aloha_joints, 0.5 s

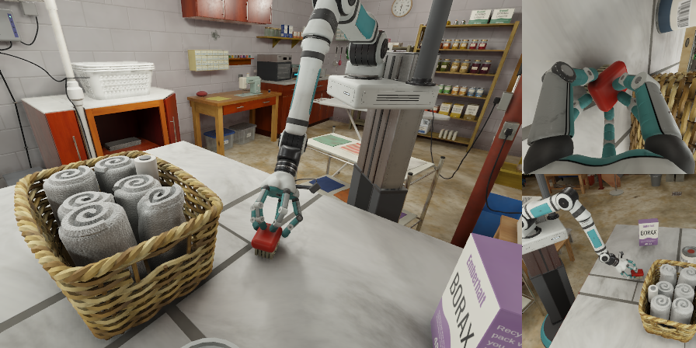R joints -47 63 100 -26 -31 82, 468 528 54, 30 67 -68, 95 -21 22, 50, tips 0 -39 146, 20 -6 144, 13 17 144, -22 31 146, -36 -11 146. Torso joints 986. Camera 537 1072 467, -7 -90 -43, -100 7 2
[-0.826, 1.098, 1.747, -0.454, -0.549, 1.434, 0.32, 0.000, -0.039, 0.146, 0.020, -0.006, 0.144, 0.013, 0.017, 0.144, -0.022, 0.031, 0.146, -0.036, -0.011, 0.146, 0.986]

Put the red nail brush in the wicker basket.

[-0.829, 0.944, 1.821, -0.514, -0.478, 1.507, 0.21, 0.000, -0.032, 0.144, 0.016, -0.004, 0.142, 0.011, 0.014, 0.143, -0.017, 0.022, 0.142, -0.025, -0.008, 0.142, 0.986]
